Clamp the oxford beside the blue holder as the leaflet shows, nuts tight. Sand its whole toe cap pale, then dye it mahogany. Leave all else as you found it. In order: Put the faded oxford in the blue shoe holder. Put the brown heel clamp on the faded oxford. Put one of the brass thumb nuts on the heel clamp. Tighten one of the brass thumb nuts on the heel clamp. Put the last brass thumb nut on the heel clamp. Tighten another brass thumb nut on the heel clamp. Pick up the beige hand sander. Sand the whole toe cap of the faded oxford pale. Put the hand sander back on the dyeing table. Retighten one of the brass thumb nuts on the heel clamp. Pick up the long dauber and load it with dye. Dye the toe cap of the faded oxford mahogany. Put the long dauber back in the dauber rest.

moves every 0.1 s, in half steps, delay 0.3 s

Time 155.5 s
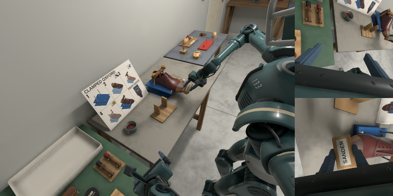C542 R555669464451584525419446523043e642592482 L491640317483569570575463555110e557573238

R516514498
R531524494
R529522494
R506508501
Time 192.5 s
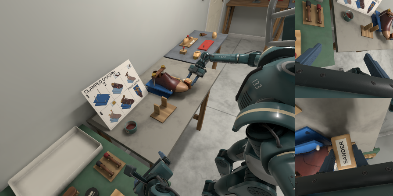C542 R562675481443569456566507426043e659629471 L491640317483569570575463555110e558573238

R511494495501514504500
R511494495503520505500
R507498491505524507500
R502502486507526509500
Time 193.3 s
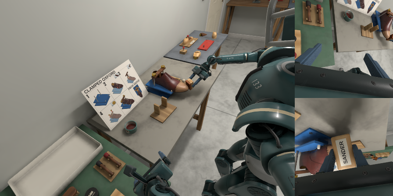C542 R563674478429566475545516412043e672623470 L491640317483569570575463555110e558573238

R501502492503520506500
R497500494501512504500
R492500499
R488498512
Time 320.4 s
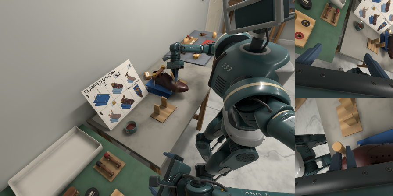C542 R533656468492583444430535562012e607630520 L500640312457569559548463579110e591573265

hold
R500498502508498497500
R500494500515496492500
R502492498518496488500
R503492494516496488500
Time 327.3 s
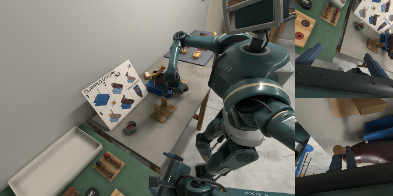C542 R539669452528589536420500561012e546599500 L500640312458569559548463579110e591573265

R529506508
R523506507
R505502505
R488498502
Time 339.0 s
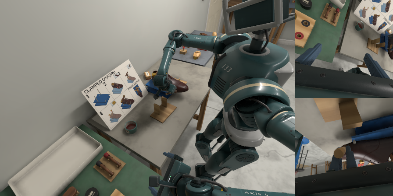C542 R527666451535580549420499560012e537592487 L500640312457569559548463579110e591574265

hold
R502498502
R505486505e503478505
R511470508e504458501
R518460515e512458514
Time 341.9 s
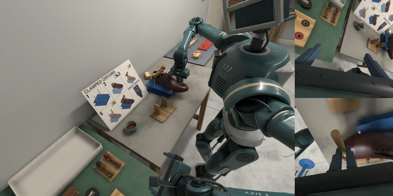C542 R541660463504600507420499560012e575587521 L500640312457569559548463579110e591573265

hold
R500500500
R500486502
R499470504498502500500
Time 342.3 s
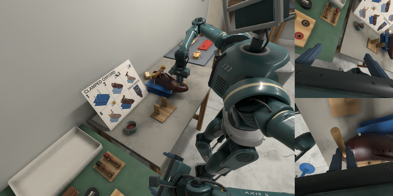C542 R541660463501600503420499560012e579588523 L500640312457569559548463579110e591573265

R503466519497514495500
R509472538493526493500
R512478558490536488500
R514482571488544486500
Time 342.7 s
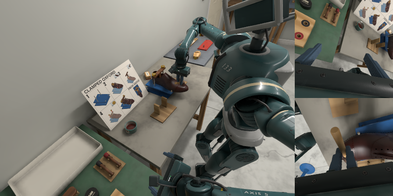C542 R541657463501600502420499560012e581587524 L500640312457569559548463579110e591573265

R517486583488554482500
R517490593489560478500
R519496598490564472500
R521508596492564471500
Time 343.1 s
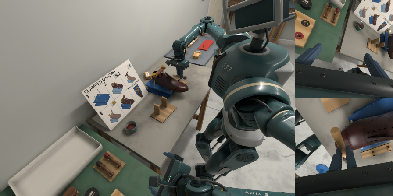C542 R544652477509599492443512581012e600590528 L500640312457569559548463579110e591573265

R520530590495562467500
R517550577497560465500
R513562564499556465500e480502499
R511566554499550467500e470502498
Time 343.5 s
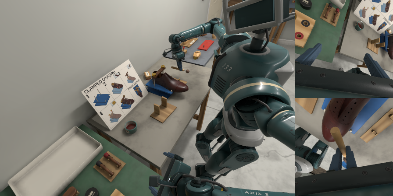C542 R548651495520595478484525596012e609593528 L500640312457569559548463579110e591573265

R508562546500542472500e466504497
R507552537501536476500e468508500
R506538527501528482500e474506498
R505528521500520488500
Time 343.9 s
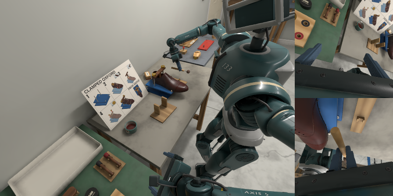C542 R551666511533587463536525590012e603594528 L500640312457569559548463579110e591573265

R502518514501512492500
R501510506501506496500
R500504502
R500502502500502500500
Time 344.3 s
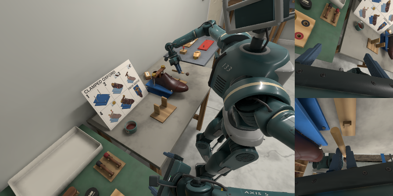C542 R553673517536583456555519581012e600595528 L500640312457569559548463579110e591573265

R500500500
hold
R498502502
R491514507
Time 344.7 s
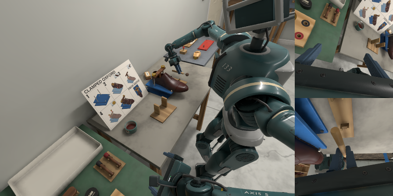C542 R553674518536582455558518580012e598596528 L500640312457569559548463579110e591573265

R482526514
R477540517502500502500
R477548517
R486544510502500502500
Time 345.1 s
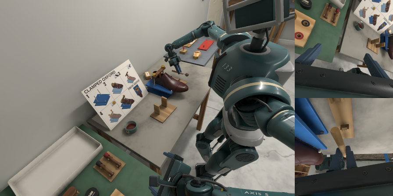C542 R551676519536582455558518579012e595597527 L500640312457569559548463579110e591573265

R493536505
R500526502
R500520500
R500514500
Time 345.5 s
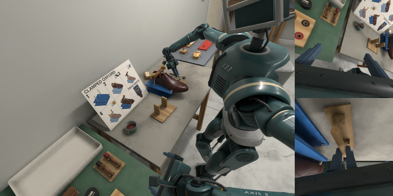C542 R548685521535583456558518580012e589600526 L500640312457569559548463579110e591573265

R498512500
hold
R500502500500500500516
hold
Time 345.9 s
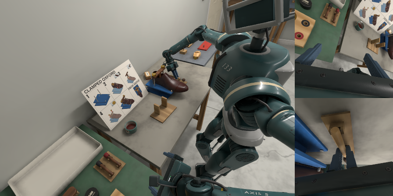C542 R548689522535583456558518580012e587602526 L500640312457569559548463579110e591573265

hold
hold
hold
hold
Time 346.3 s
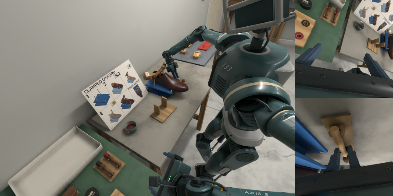C542 R548690522535583456558518580028e587602525 L500640312457569559548463579110e591573265

hold
Re508512501
Re518520501
Re518522501
Re514522500
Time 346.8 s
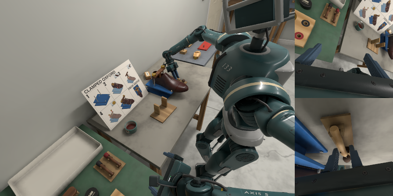C542 R547690522535583456557518580028e587602525 L500640312457569559548463579110e591573265

Re512524500
R500500498e514522498
Re512522498
Re510522497
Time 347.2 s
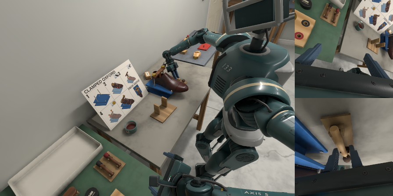C542 R548690522535583456558518580028e591608526 L500640312457569559548463579110e591573265

Re508522497
R498500500e509524495
Re511528493
Re511526493
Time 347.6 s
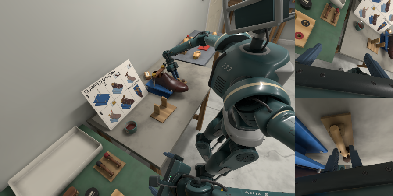C542 R548690521535583456558518580028e593613525 L500640312457569559548463579110e591573265

Re509524493
Re507524493
Re509528491
Re510530489
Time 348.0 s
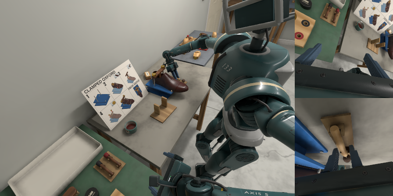C542 R548690521535583456558518580028e595618524 L500640312457569559548463579110e591573265

Re506528489
Re506530487
Re504530486
hold
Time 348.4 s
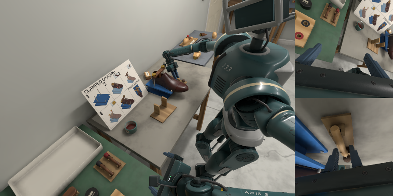C542 R548690521535583456558518580028e596623522 L500640312457569559548463579110e591573265

hold
R500500502
hold
hold
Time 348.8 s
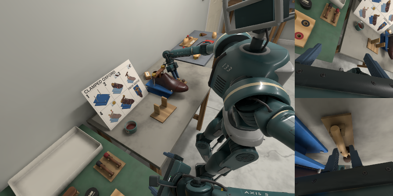C542 R548690521535583456558518580028e597628520 L500640312457569559548463579110e591573265

R500480500502500500500
R500456502504500501503e512470514
R500434502505500505500
R498422502511500510510
R497422506522500517500
R495426509535500527514
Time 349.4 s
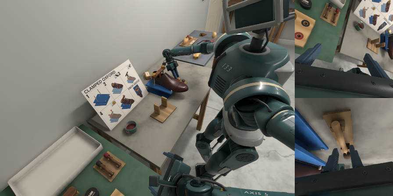C542 R548686522535584458558517580031e598625521 L500640312457569559548463579110e591573265

R492418511543500536500
R490410511549500539516
R488404510551500541500
R488406510549500539512
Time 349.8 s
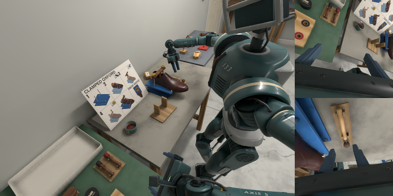C542 R546667523519595477555509583053e612607527 L500640312457569559548463579110e591573265

R491416509544500534500
R493430507536500529505
R495446507527500524500e533452478
R495462505518500517500
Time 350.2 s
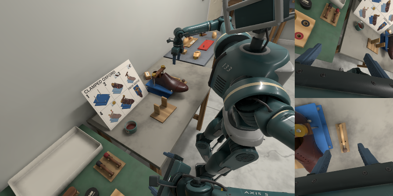C542 R544649526493599510554495584074e622586526 L500640312457569559548463579110e591573265

R497476504511500510500
R500488502507500505500
R500496502
hold
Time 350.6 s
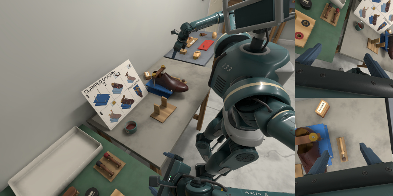C542 R543636527475592531556487582079e630575521 L500640312457569559548463579110e591573265

hold
hold
hold
hold
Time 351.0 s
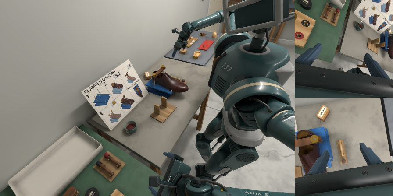C542 R543635527473590534556486581079e631573521 L500640312457569559548463579110e591573265

hold
hold
hold
hold
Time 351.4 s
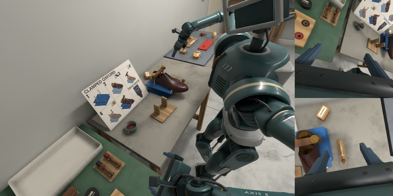C542 R543635527473590534556486581079e631573521 L500640312457569559548463579110e591573265

hold
hold
hold
hold
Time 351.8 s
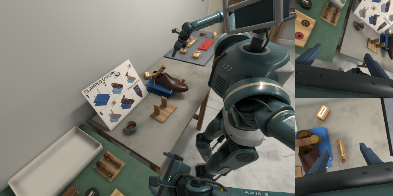C542 R543635527473590534556486581079e631573521 L500640312457569559548463579110e591573265

done
